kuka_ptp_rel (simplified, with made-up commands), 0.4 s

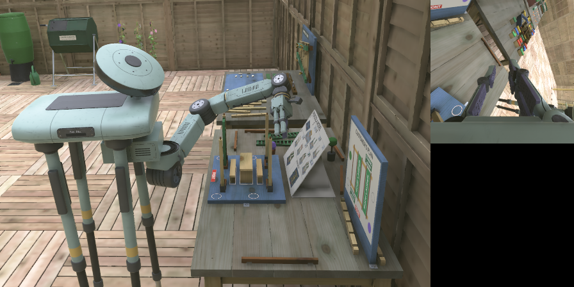R joints -68 110 73 79 15 93 10, 686 26 344, -11 -84 -53, -57 -38 73, 26. Torso joints 614. Base. Camera 409 -1501 962, 1 92 -39, 100 -3 -4

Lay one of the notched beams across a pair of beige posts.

PTP_REL {A1 0.19, A2 -0.13, A3 0.18, A4 -0.32, A5 0.07, A6 0.16, A7 0.11}
SET_base({forward -43.3, left -31.1, turn_left -5.06})
